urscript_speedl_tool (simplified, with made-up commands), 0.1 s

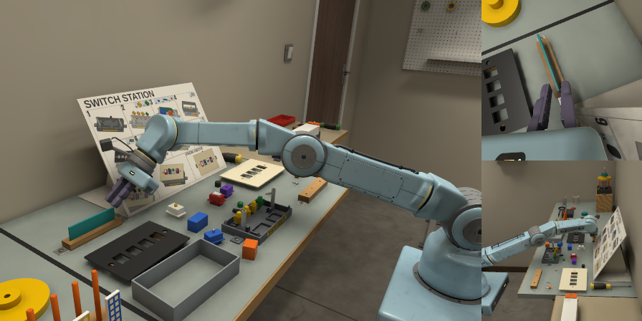R -272 374 732, -54 68 -49, -72 -7 69, 16. Camera 437, 2 34 94, 100 -5 0

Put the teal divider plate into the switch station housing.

speedl(in_tool([-0.026, -0.006, 0.053, -0.03, 0.00, 0.03]), a=5)
rq_move(199)
